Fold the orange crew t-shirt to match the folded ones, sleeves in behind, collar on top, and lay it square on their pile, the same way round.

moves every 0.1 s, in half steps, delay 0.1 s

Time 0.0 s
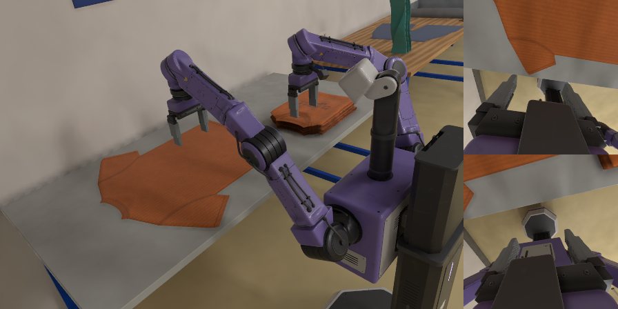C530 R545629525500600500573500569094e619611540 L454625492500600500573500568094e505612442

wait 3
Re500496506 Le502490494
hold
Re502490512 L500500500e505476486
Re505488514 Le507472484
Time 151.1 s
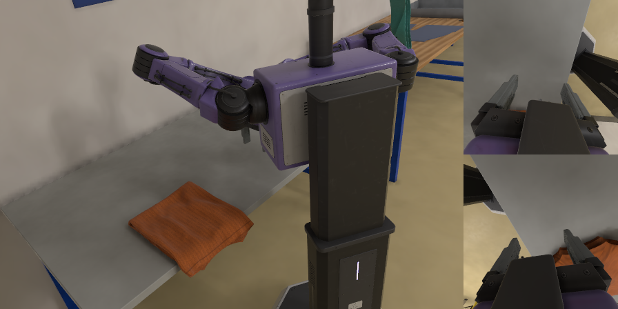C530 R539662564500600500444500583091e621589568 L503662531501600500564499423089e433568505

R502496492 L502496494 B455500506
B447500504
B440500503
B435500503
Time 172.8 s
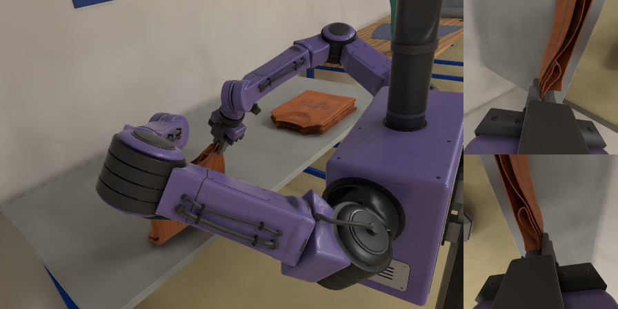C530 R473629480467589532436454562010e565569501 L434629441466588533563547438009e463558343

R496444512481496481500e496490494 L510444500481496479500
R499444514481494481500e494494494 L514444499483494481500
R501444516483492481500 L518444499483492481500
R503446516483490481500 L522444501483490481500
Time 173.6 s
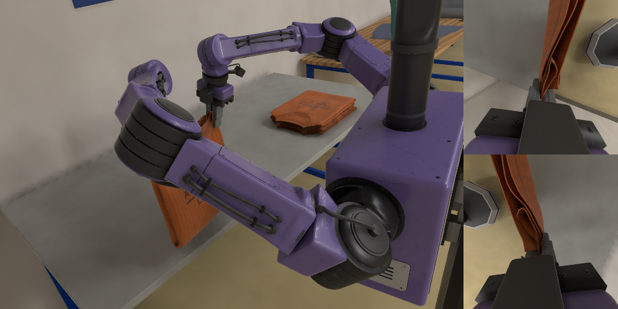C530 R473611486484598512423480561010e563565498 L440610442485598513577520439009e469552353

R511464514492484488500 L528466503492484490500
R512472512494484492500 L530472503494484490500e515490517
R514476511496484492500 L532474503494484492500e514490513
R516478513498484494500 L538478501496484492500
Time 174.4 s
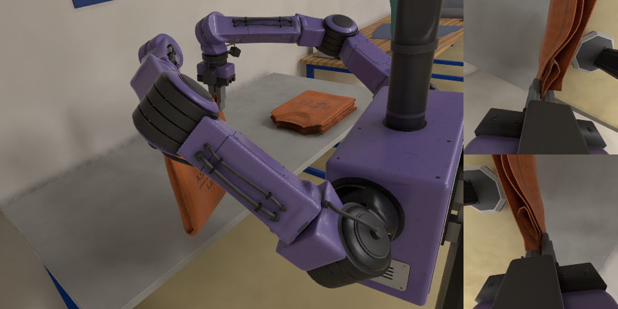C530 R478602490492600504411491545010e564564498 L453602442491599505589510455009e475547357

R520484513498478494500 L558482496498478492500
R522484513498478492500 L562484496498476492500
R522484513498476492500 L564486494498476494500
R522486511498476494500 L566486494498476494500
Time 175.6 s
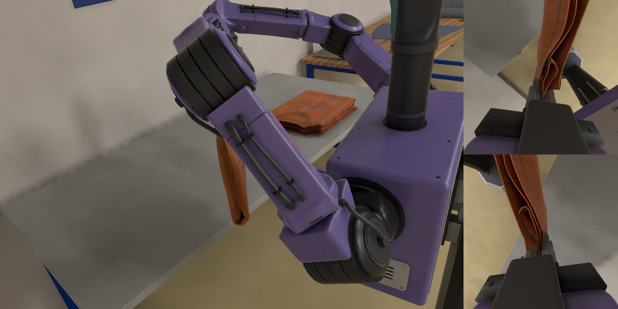C530 R487596495499600500400499506010e568564500 L484596440499600501600501494009e489535356

R512496498500476496500e500510504 L558496500498476496500
R512498496500474498500 L560496502500476496500
R512496496500474498500 L560496502500474498500
R512496492500474500500 L562498502500474498500
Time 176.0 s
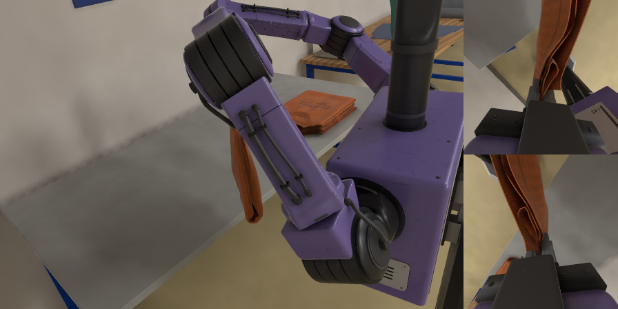C530 R489596495501600500400501491010e569566501 L494596440501600500600500508009e495532357

R514496491500472500500 L564498504500472500500e526488505
R516498489500472500500 L566498504500472500500e516494505
R516498489500472500500 L566498506500472500500e508498506
R516498487500472500500 L564498506500472498500e506500508
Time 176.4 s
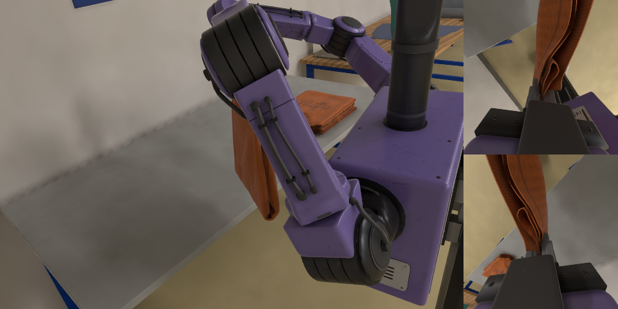C530 R492595493501600500403501476010e570567503 L505595441500600500597500524009e499531358

R516498487500472500500 L564498506500472498500e506502510
R516498487500472500500 L562498506500472500500e506502512
R516498487500472500500 L562498506500472500500e506502512
R516498487500474500500 L558496504500474500500e506502512
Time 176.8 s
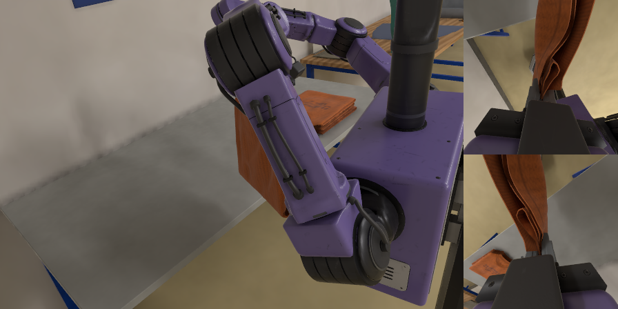C530 R494595491500600500408500461010e572568504 L516595442500600500592500539009e500531360

R516498487500474500500 L556498504500476500500e512500512
R514498488500476500500 L552498504500478500500e512500512
R514498488498478500500 L548498504502478500500e511500514
R512498490498480500500 L544498504502480500500e510500512
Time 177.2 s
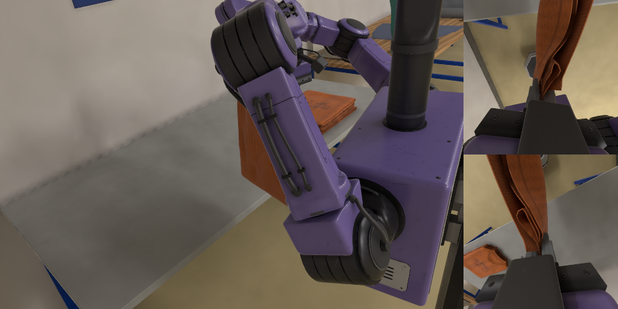C530 R497595489500600500414500448010e574569505 L525595443500600500586500551009e502531362

R510498492500484500500 L538500503500482500500
R508498492500486500500 L532500503500486500500
R506498494500488500500 L526498503500488500500e508500508
R504498496 L518498501
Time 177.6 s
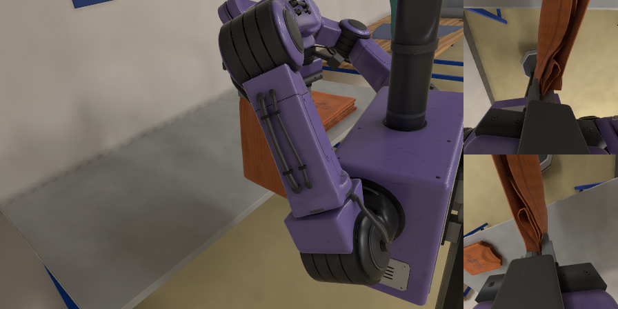C530 R498595488500600500419500441010e575569505 L531595444499600500581500559009e505531364

hold
hold
hold
hold
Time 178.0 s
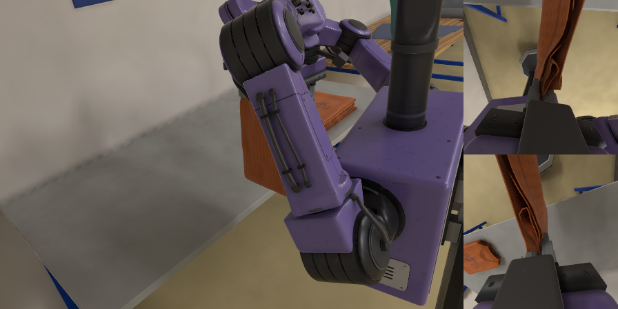C530 R498595488500600499420500440010e575569505 L532595444500600500580500560009e505531365

L500500498500498500500
hold
hold
hold
hold
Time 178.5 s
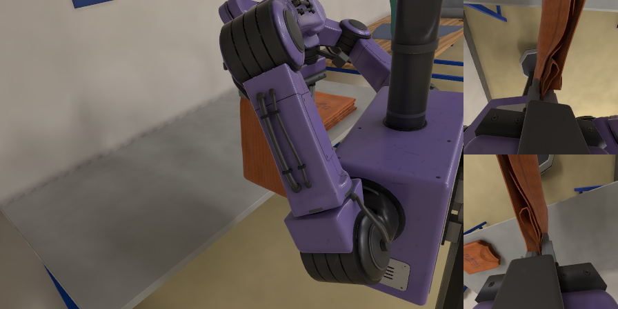C530 R498595488500600499420500440010e575569505 L532595444500600500580500560009e505531365

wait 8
B500500503
B500500509
B500500516
R500500498 B500500522
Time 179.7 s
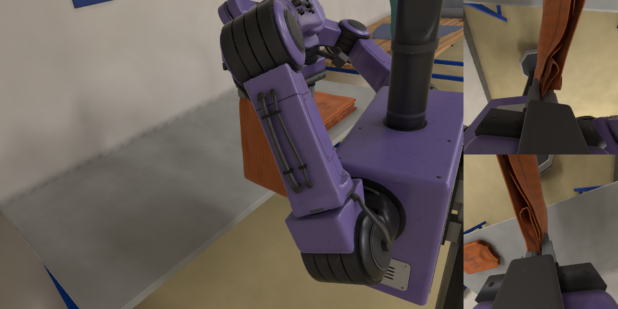C530 R497595487500600499421500439010e572569505 L531595443499600500579500562009e505531363

B500500528
R498500498 B500500535
B500500541
B500500546
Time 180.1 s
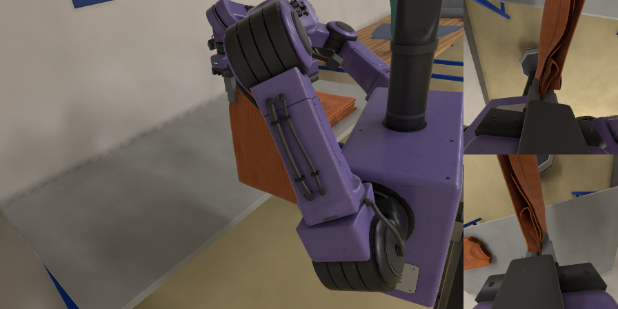C530 R488595479500600499427500432010e560570504 L525595439500600500573500568009e507531356

B500500551
R500498496 B500500556
R500498496500498500500 B500500561
B500500566
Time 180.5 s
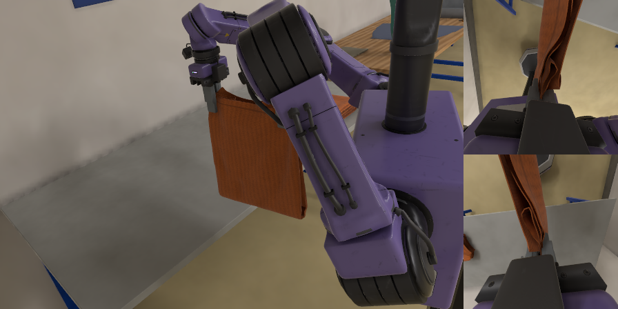C530 R473595465500600499438500422010e540569500 L517595431500600500562500579009e512531346

B500500570
B500500574
L500500498 B500500577
B500500580
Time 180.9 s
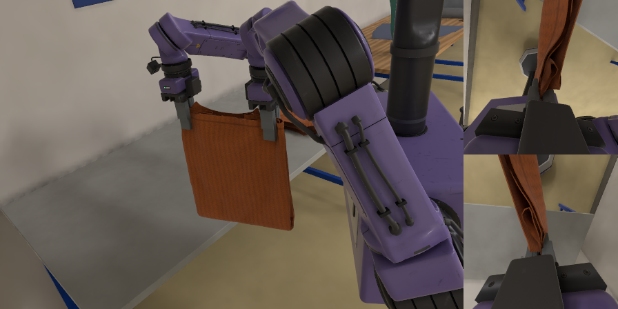C530 R458595442500600499456500410010e515569490 L507595418500600500544500590009e520531333

B500500582
L500498498 B500500585
B500500586
B500500587
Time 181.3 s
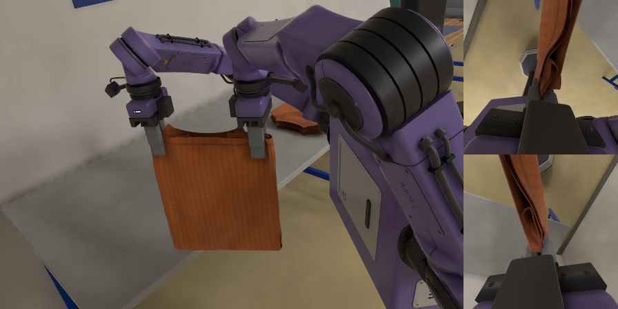C530 R446595411501600500479500402009e489569472 L500595400500600500521500598009e533531321

B500500588
B500500589
B500500588
B500500587
